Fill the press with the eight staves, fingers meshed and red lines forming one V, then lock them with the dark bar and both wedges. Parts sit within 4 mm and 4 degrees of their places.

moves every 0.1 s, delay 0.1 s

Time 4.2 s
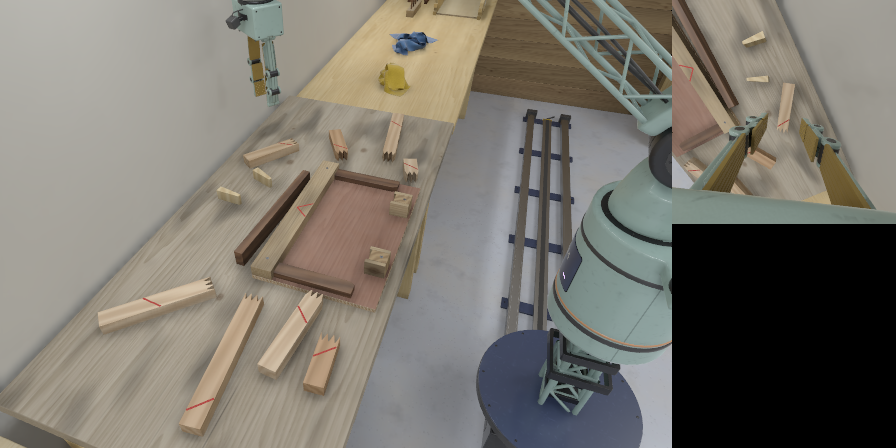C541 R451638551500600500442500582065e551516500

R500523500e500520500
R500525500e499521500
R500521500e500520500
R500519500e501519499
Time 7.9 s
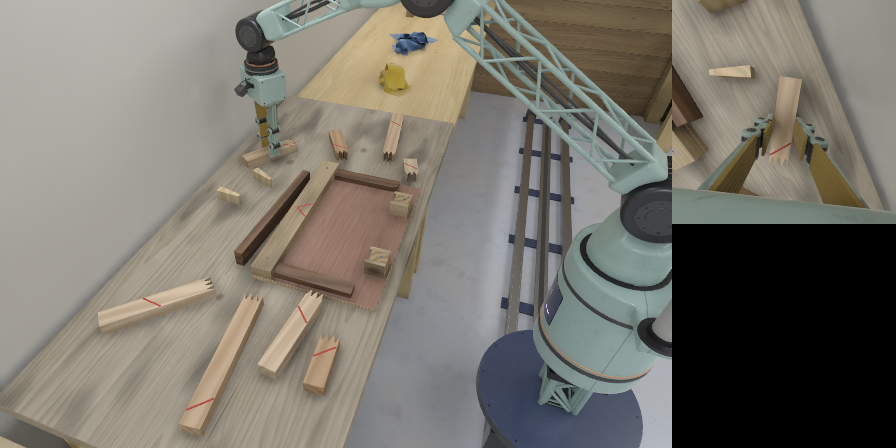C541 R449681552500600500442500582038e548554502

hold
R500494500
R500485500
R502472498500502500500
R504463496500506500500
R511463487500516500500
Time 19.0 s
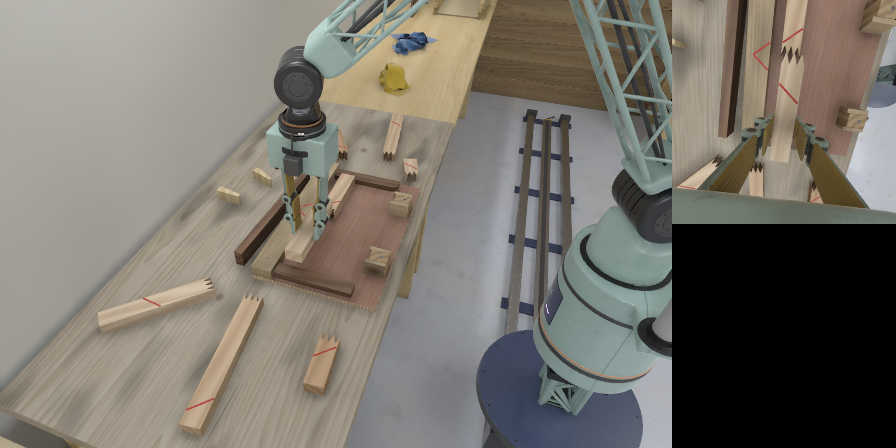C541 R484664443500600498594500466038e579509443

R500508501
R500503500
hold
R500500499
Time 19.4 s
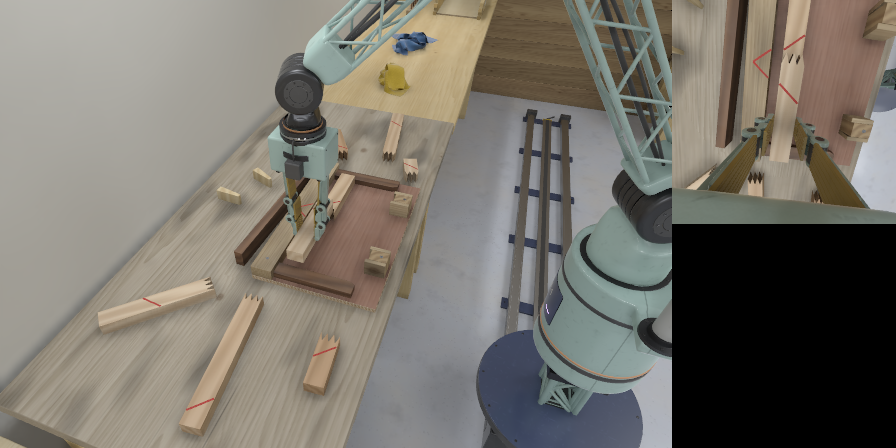C541 R484668446500600500594500466038e577510443

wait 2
R500504501500499500500
R499508502
R499511502
R500510501
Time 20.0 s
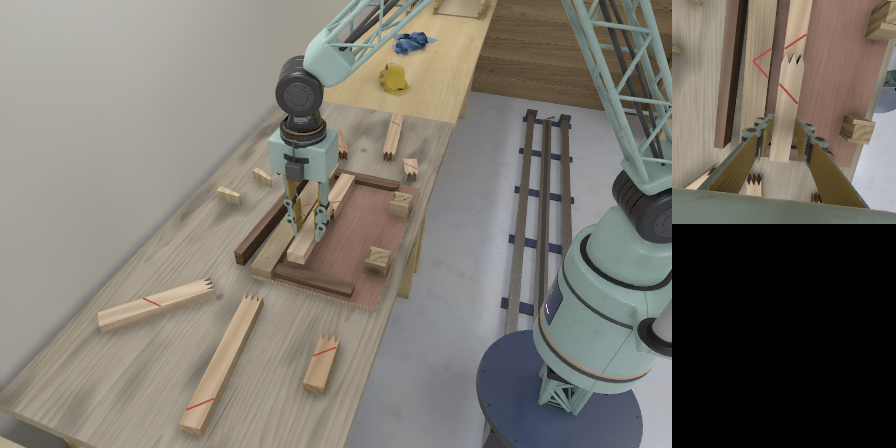C541 R484670446500600500594500467038e576511443

R501507502
R502503503
R502500504
R501500504
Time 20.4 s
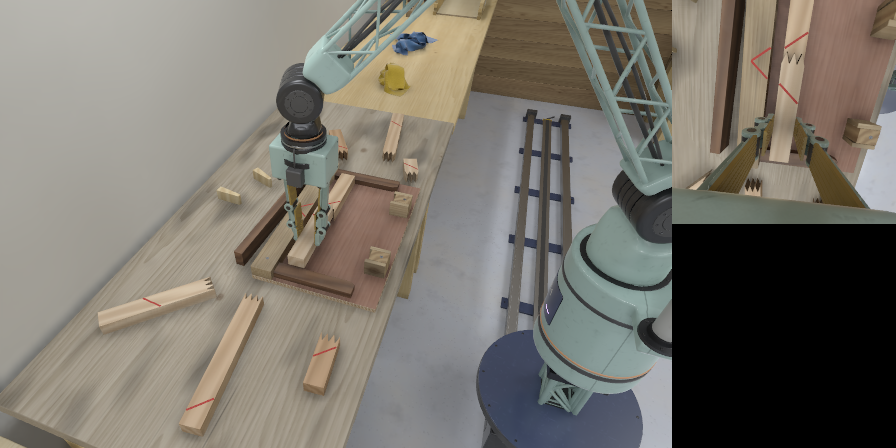C541 R484673447500600500594500467038e574512444

R500502502
R500504501
R500507500
R500509500501500500500
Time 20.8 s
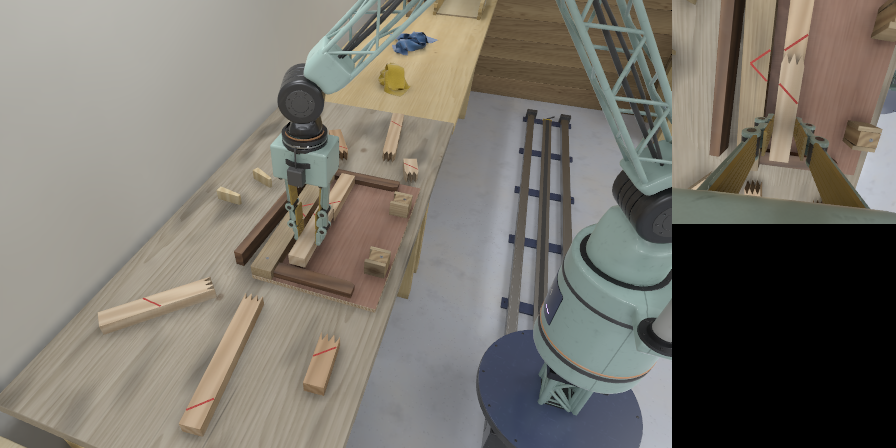C541 R485674448500600500594500467038e574512444

R500510500
R501508500
R501505500
R500503500500500500510
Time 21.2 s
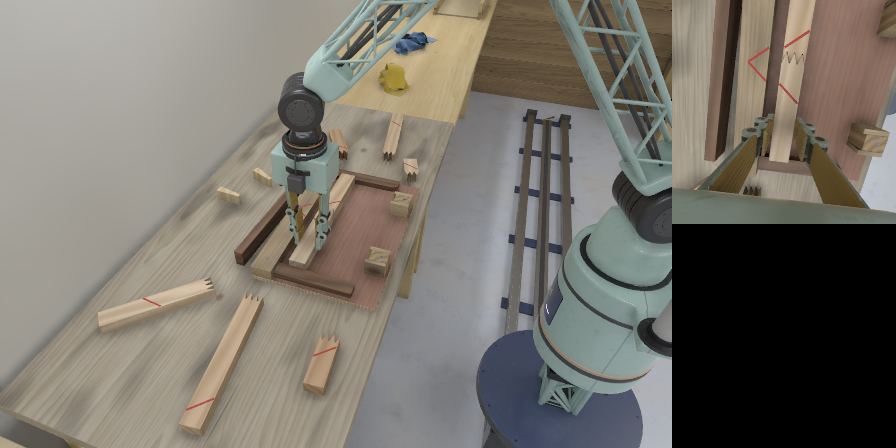C541 R485677448500600501594500467038e572514444

R500502500500500500506
hold
R500500500
hold
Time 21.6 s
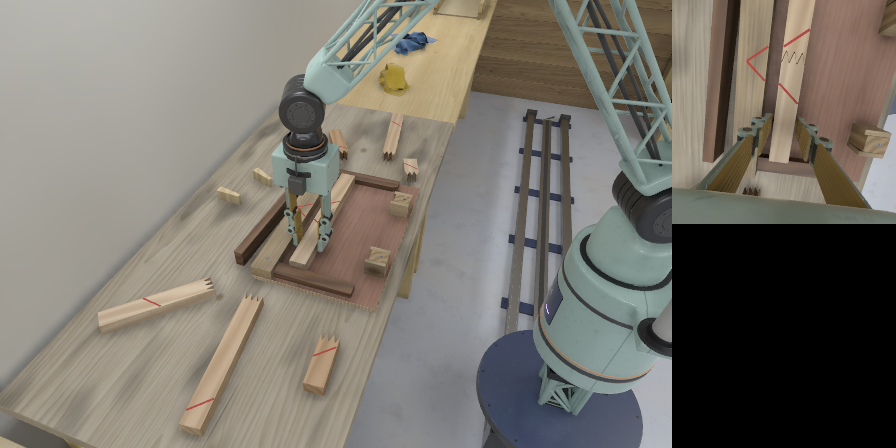C541 R485678448500600500594500467047e572514444

hold
hold
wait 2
R500494500
R500487500
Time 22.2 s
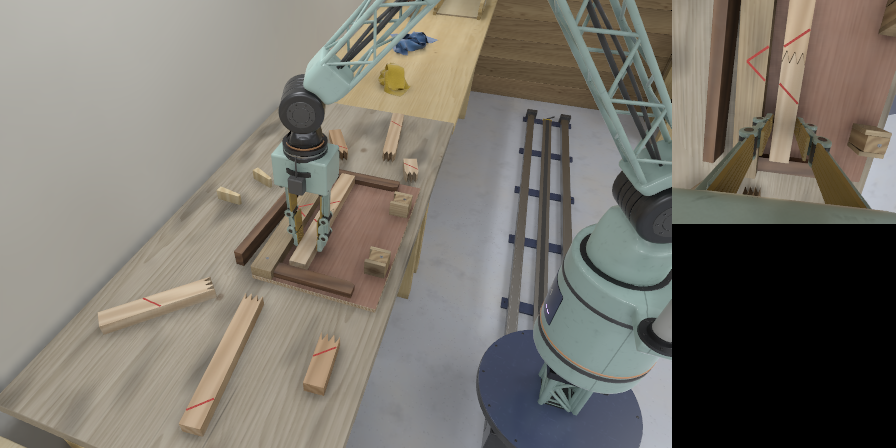C541 R485678448500600501594500467044e572514444

R501480501500497500500
R503478503500493500540
R508482509500482500540
R513489514500471499540
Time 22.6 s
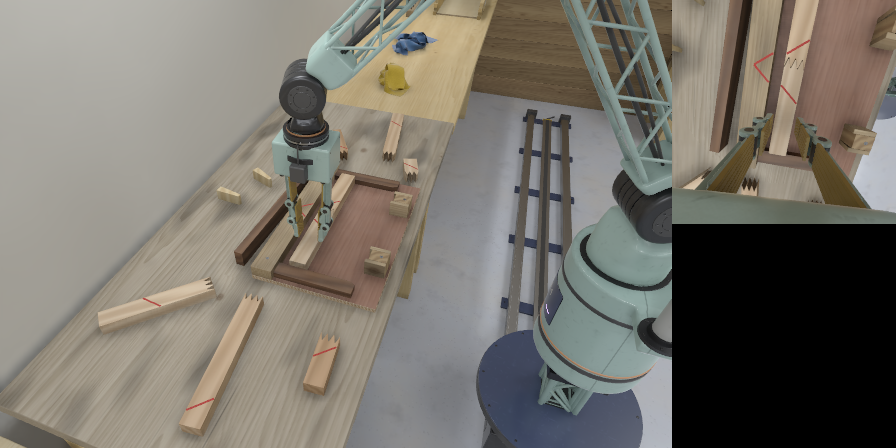C541 R485670449499600501597501474044e576511444

R516496518500465499540
R517500519500463499540
R516503519500462499540
R516504519500462499540
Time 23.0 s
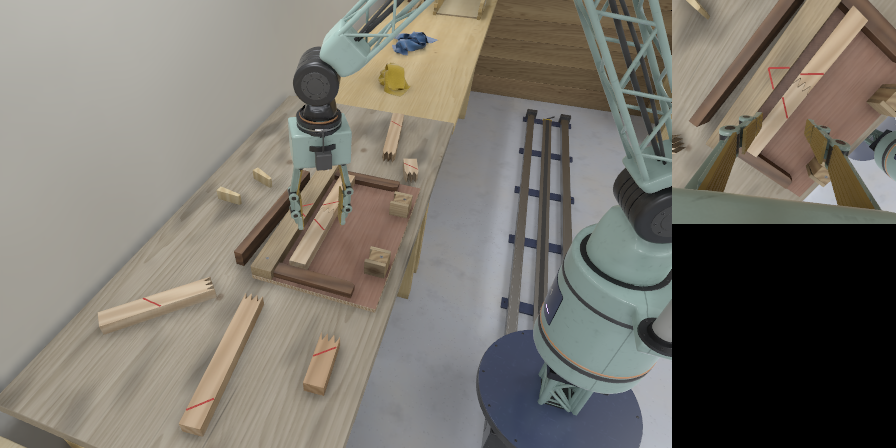C541 R492669456500600500597500525092e581507448

R517504518500462500540
R517506518501462500540
R517508519501461499533
R516511518501464499500
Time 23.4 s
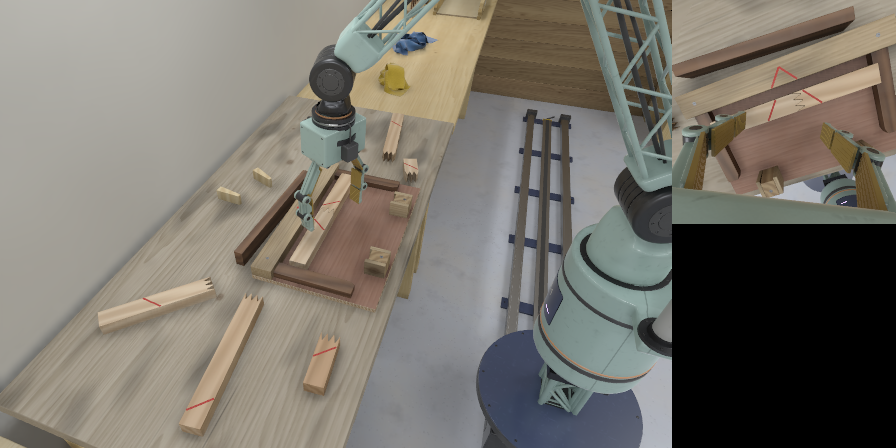C541 R499671464499600500568501573149e585506452

R513515516500469499500
R509519510501479499500
R504524505501490499500
R499520502501497500500
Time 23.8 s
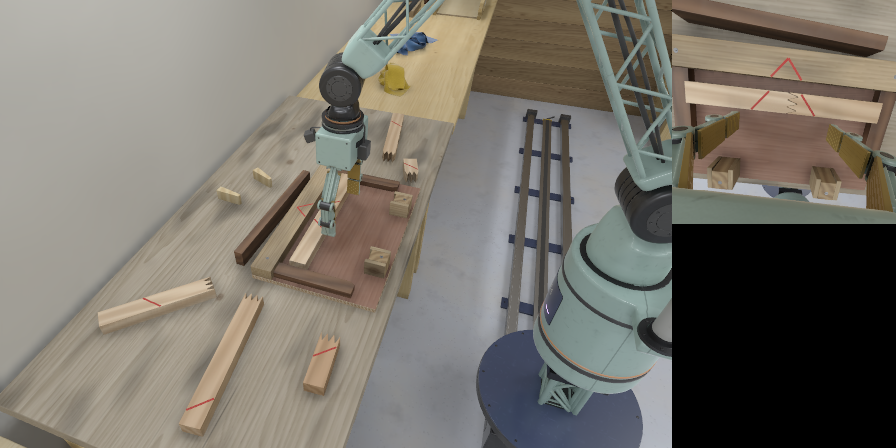C541 R504678470500600500534500594161e584506456

R494513503
R490505504
R487502505
R487501505
